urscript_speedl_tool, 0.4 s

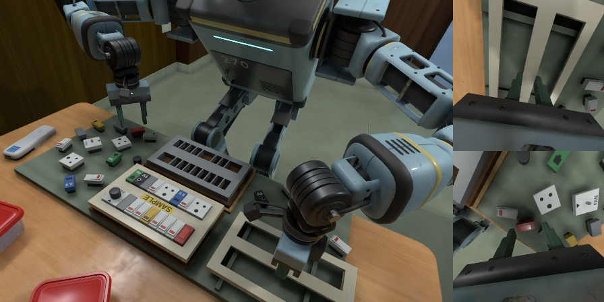R -248 442 666, 0 100 0, -90 0 -45, 54. L 156 466 244, 1 100 0, 47 -1 88, 25. Base. Camera 519, 6 62 78, 100 -9 0

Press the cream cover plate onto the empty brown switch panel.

speedl(in_tool([0.000, 0.000, 0.000, 0.00, 0.00, 0.00]), a=5) # right
rq_move(130) # right
speedl(in_tool([0.089, 0.048, -0.106, 0.00, 0.00, 0.00]), a=5) # left
rq_move(225) # left
set_base([0.000, 0.000, 0.000])
